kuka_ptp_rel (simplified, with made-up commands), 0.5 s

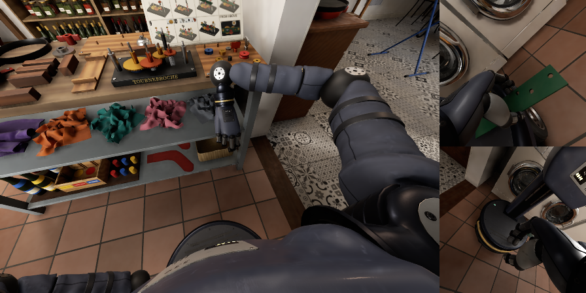R joints 86 36 -91 95 121 -102 -114, 419 -149 688, -1 2 -100, -100 9 1, 23, tips 15 28 125, 24 66 125, 6 65 125, -10 40 66, -21 39 60. L joints 28 46 -121 97 57 -53 -118, 13 284 280, -2 0 -100, 99 -17 -2, 45, tips 15 -17 125, 25 -77 125, 7 -77 125, -10 -42 56, -22 -42 51. Torso joints 423. Base. Camera 120 -20 1124, 55 -16 -82, -28 -96 0

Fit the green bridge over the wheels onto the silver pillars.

R: GRIP(22.4)
L: PTP_REL {A1 0.71, A2 1.33, A3 -0.12, A4 2.69, A5 -0.82, A6 -1.09, A7 1.04}
L: GRIP(30.8)
